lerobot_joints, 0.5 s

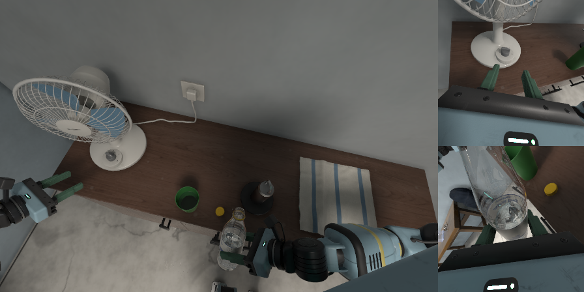R joints 104 10 -95 122 -130 41 -112, 292 184 107, -5 81 -58, 80 -31 -51, 60. L joints 118 113 -106 80 -23 55 91, 354 688 119, 79 -35 -51, -41 -91 -2, 48. Torso joints 384. Camera 270 248 745, 44 5 -89, 22 -97 6
{"right_j1.pos": 103.8, "right_j2.pos": 10.2, "right_j3.pos": -94.7, "right_j4.pos": 121.7, "right_j5.pos": -129.7, "right_j6.pos": 40.8, "right_j7.pos": -112.3, "right_grip.pos": 55, "left_j1.pos": 118.0, "left_j2.pos": 113.4, "left_j3.pos": -105.7, "left_j4.pos": 79.6, "left_j5.pos": -23.5, "left_j6.pos": 54.7, "left_j7.pos": 90.7, "left_grip.pos": 44, "t1.pos": 384.3}

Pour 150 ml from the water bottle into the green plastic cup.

{"right_j1.pos": 105.6, "right_j2.pos": 30.2, "right_j3.pos": -97.4, "right_j4.pos": 134.4, "right_j5.pos": -144.5, "right_j6.pos": 40.0, "right_j7.pos": -122.2, "right_grip.pos": 46, "left_j1.pos": 118.0, "left_j2.pos": 113.4, "left_j3.pos": -105.7, "left_j4.pos": 79.7, "left_j5.pos": -23.5, "left_j6.pos": 54.6, "left_j7.pos": 90.7, "left_grip.pos": 44, "t1.pos": 384.4}
